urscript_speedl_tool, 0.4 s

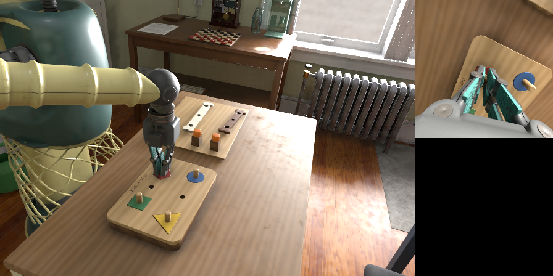R -90 533 652, 0 100 0, 97 0 -23, 8. Camera 597, 3 55 83, 100 -6 0

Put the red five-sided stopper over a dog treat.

speedl(in_tool([-0.001, 0.000, -0.003, 0.01, -0.01, 0.00]), a=5)
rq_move(169)
